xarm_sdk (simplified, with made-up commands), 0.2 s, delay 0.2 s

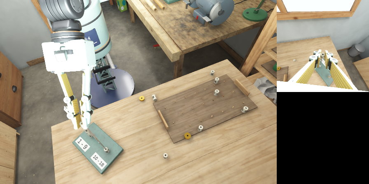R 793 -89 335, 62 -25 -75, -37 -93 0, 16. Camera 1100 46 805, -57 12 -81, 36 93 -12
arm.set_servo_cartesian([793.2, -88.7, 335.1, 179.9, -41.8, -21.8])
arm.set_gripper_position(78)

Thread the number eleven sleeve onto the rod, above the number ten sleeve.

arm.set_servo_cartesian([793.5, -88.9, 293.4, 179.9, -41.9, -21.8])
arm.set_gripper_position(0)
